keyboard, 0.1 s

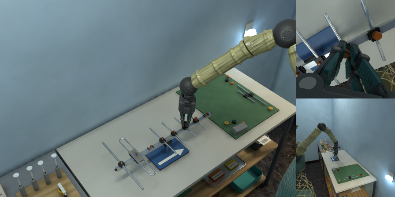R 186 1263 1241, 0 100 -1, 99 0 -14, 12. Base. Camera 2231, 0 67 75, 100 0 0

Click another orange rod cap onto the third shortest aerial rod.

> d1 f2 x12
